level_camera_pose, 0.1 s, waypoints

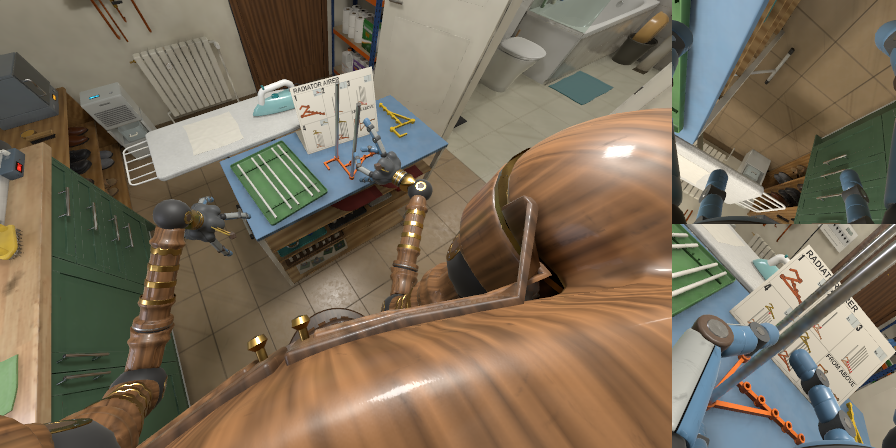R 100 655 679, -69 7 72, 72 0 70, 20, tips 0 -20 178, 146 0 157, 2 19 178, -145 0 158. L -443 754 398, -10 92 38, 36 38 -85, 195, tips 0 110 179, 110 0 179, 0 -110 179, -110 0 179. Base. Camera 854, 0 88 48, 100 0 0
R525664420431507572572500570020t500500500i500500500m500500500r500500500 L389688350490592538536538415195t500500500i500500500m500500500r500500500 B500500500

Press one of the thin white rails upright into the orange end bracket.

R514662412430528566569501573023t500499500m499501500r500500499 L389689350490592537536538415195
